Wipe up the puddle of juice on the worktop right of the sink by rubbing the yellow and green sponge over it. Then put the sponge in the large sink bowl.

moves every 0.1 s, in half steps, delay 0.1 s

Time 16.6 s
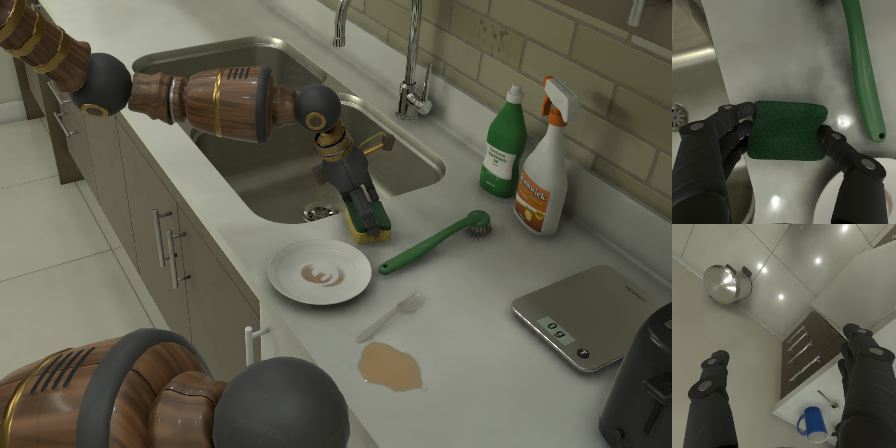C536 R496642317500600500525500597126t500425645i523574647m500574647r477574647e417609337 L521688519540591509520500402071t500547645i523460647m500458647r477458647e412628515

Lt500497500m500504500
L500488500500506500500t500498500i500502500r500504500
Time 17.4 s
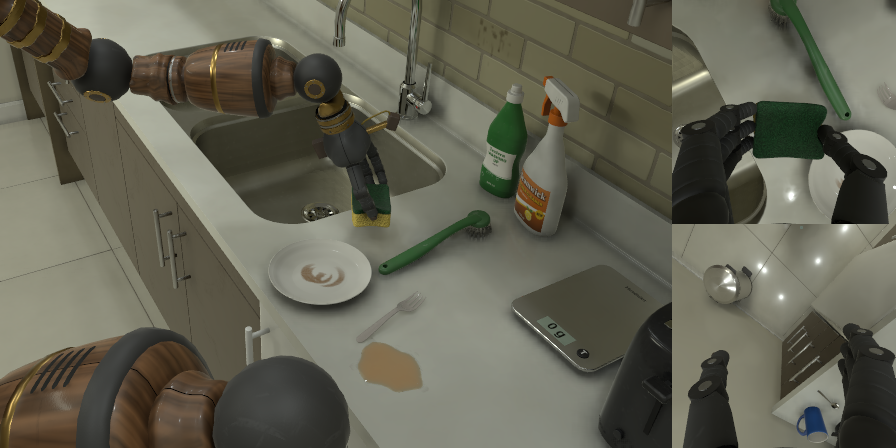C536 R496642317500600500525500597126t500425645i523574647m500574647r477574647e417609337 L522673512541591498493501400073t500549645i523461647m500459647r477458647e413624520

L507494417497536501500
L506498415497536501500t500498500
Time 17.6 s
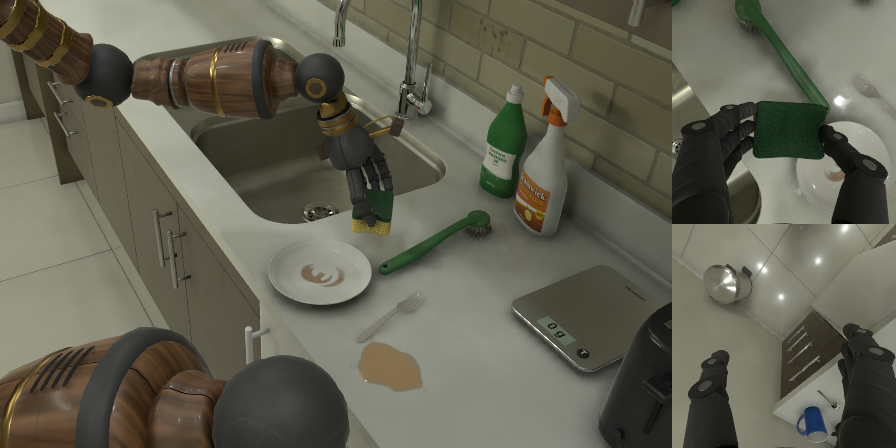C536 R496642317500600500525500597126t500425645i523574647m500574647r477574647e417609337 L523673503540591492479500402073t500550645i523461647m500459647r477458647e414626516

L506498415500536500500
L504498414500534500500
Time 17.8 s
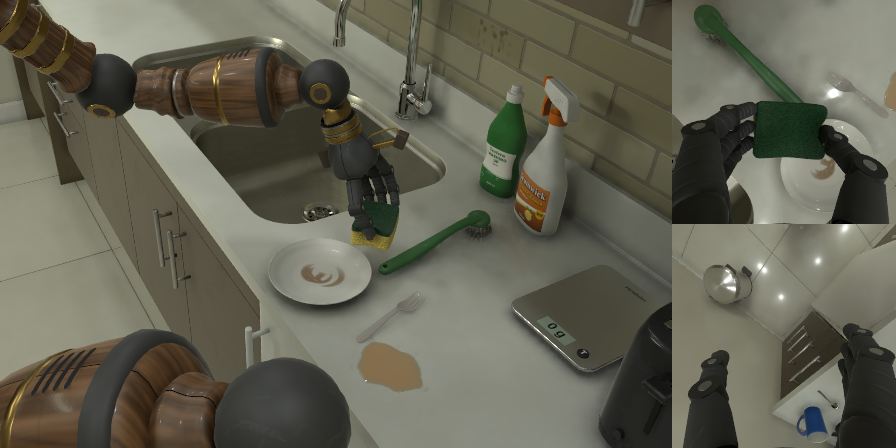C536 R497642317500600500525500597126t500425645i523574647m500574647r477574647e417609337 L524673494538591486466500406074t500550645i523461647m500459647r477458647e416628511

L504500414500534500500
L506500415500536500500
